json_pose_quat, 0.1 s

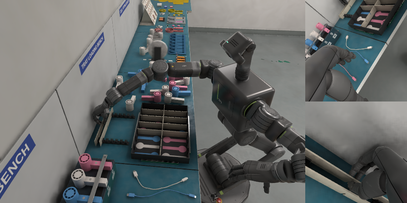R 752 -222 828, -4 2 -100, 92 -39 -5, 7, tips 15 36 124, 23 58 125, 6 58 126, -10 40 66, -21 39 60. L 277 440 1030, 0 0 -100, -62 78 0, 96, tips 15 12 123, 21 -106 124, 4 -106 125, -13 -107 122, -28 -104 102. Base. Camera 727 725 1736, -23 -74 -64, -96 29 0
{"right": {"position": [0.752, -0.222, 0.828], "rotation": [0.020, -0.832, -0.554, 0.012], "gripper": 0.007, "thumb": [0.015, 0.036, 0.124], "index": [0.023, 0.058, 0.125], "middle": [0.006, 0.058, 0.126], "ring": [-0.010, 0.040, 0.066], "little": [-0.021, 0.039, 0.060]}, "left": {"position": [0.277, 0.440, 1.030], "rotation": [0.000, -0.330, 0.944, -0.002], "gripper": 0.096, "thumb": [0.015, 0.012, 0.123], "index": [0.021, -0.106, 0.124], "middle": [0.004, -0.106, 0.125], "ring": [-0.013, -0.107, 0.122], "little": [-0.028, -0.104, 0.102]}, "base": [0.000, 0.000, 0.000]}

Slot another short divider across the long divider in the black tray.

{"right": {"position": [0.752, -0.222, 0.829], "gripper": 0.002, "thumb": [0.015, 0.039, 0.124], "index": [0.023, 0.055, 0.125], "middle": [0.006, 0.054, 0.126]}, "left": {"position": [0.277, 0.441, 1.030]}}
